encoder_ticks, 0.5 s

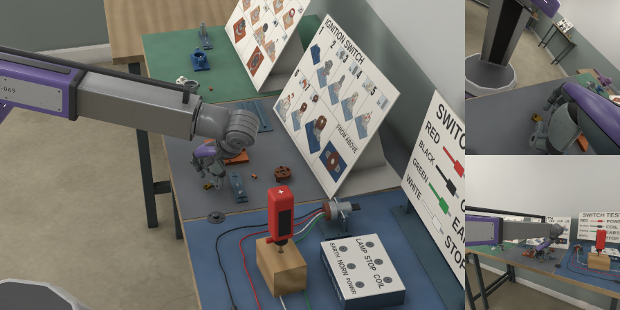R joints 0 80 239 23 -109 -140, 665 58 15, 1 0 -100, -79 61 -1, 9, tips 17 28 104, 18 68 105, 6 37 87, -9 31 79, -18 32 70. Torso joints 697. Base. Camera 1029 -1370 1153, -17 79 -58, 98 19 -3
2047,2962,239,2309,806,451,9,17,28,104,18,68,105,6,37,87,-9,31,79,-18,32,70,697,0,0,2048

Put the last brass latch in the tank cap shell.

2047,2949,242,2306,819,445,9,17,30,104,17,66,105,6,37,87,-9,31,77,-18,32,70,697,0,0,2048
